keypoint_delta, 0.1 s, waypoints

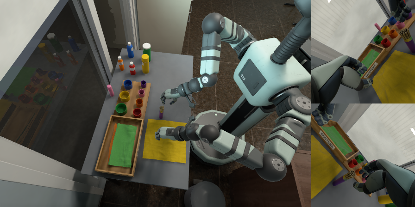R 76 812 473, -14 99 1, -99 -14 8, 24, tips 13 21 104, 18 58 105, 3 57 105, -11 58 102. L 51 814 286, -13 99 4, 97 13 -22, 24, tips 13 -21 104, 17 -57 105, 3 -58 105, -10 -58 103. Base. Camera 971, 1 87 50, 100 -1 0

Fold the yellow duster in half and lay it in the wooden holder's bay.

R507497499503500500494498500t500499500i500500500m500499500r500500500 L507497499503500499494499500t500501500i500500500m500500500r500500500 B421519530
